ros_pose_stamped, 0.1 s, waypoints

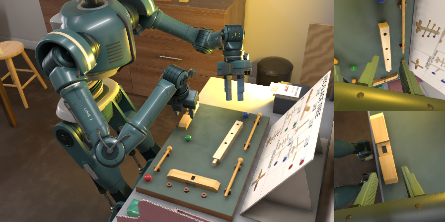R 354 -20 82, -3 36 -93, 100 6 -1, 46. L 516 32 154, 20 -45 -87, 87 -33 37, 40. Base. Camera 777 -987 853, -37 72 -58, 91 41 -6
right_pose: {position: {x: 0.3539, y: -0.0197, z: 0.0819}, orientation: {x: -0.676, y: -0.713, z: -0.121, w: 0.138}}
right_gripper: {position: 0.0459}
left_pose: {position: {x: 0.5161, y: 0.0319, z: 0.1537}, orientation: {x: 0.814, y: 0.522, z: -0.039, w: 0.252}}
left_gripper: {position: 0.0398}
base: {forward: 0.0000, left: 0.0000, turn_left: 0.000}

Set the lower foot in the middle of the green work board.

right_pose: {position: {x: 0.3540, y: -0.0198, z: 0.0820}, orientation: {x: -0.676, y: -0.713, z: -0.125, w: 0.136}}
left_pose: {position: {x: 0.5199, y: 0.0190, z: 0.1450}, orientation: {x: 0.786, y: 0.572, z: -0.081, w: 0.219}}
base: {forward: 0.0003, left: -0.0005, turn_left: 0.001}
